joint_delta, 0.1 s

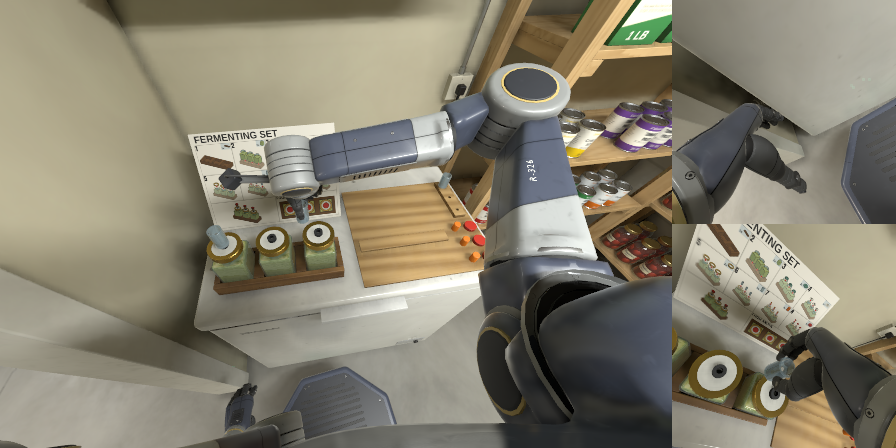R joints 19 105 -95 103 66 -86 97, 483 -31 1073, 0 0 -100, 98 -18 0, 24, tips 15 28 124, 24 67 125, 6 67 125, -10 42 56, -22 42 51. L joints 87 -21 7 51 57 -50 -139, 171 237 521, 0 0 -100, -100 1 0, 96, tips 15 12 123, 21 -106 124, 4 -106 125, -13 -107 122, -28 -104 102. Torso joints 628. Base. Head -14 52. Camera 106 -19 1483, 60 -15 -79, -25 -97 0

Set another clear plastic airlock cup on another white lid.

R409494497457501485506485t502522493i498489497m500489496r500500500l501499501 L500498500503499499501500 B500500500 E500500
